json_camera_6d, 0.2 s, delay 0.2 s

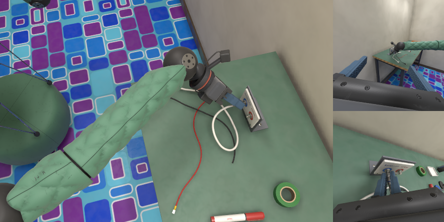R 202 -22 740, 80 46 38, 17 43 -88, 11. L -242 -497 745, 77 60 -19, -63 77 -9, 110. Base. Camera 731, 0 -40 -91
{"right": {"position": [0.202, -0.022, 0.740], "rotation": [0.573, -0.774, -0.271, 0.170, 0.435, -0.884], "gripper": 0.011}, "left": {"position": [-0.242, -0.497, 0.745], "rotation": [-0.090, -0.193, -0.977, -0.627, 0.774, -0.095], "gripper": 0.110}, "base": [0.000, 0.000, 0.000]}

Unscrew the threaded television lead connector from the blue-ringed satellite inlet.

{"right": {"position": [0.200, -0.023, 0.740], "rotation": [0.560, -0.812, -0.164, 0.154, 0.296, -0.943], "gripper": 0.008}, "left": {"position": [-0.242, -0.497, 0.745], "rotation": [-0.091, -0.193, -0.977, -0.627, 0.774, -0.094], "gripper": 0.110}, "base": [0.000, 0.000, 0.000]}
